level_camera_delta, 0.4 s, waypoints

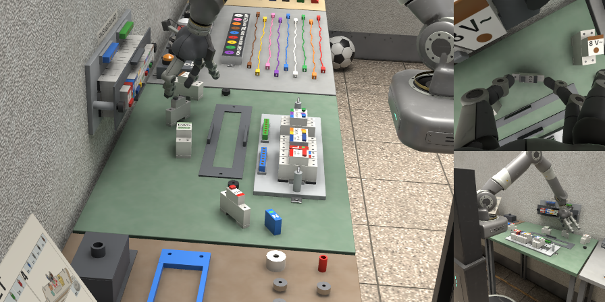R -100 732 1811, -27 94 19, 57 -1 82, 59, tips 0 -42 176, 30 124 157, 0 40 178, -30 122 159. Camera 837, 2 45 89, 100 -4 0

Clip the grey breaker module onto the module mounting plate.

R500524499500500500501t500500500i500499501m500500500r500503497
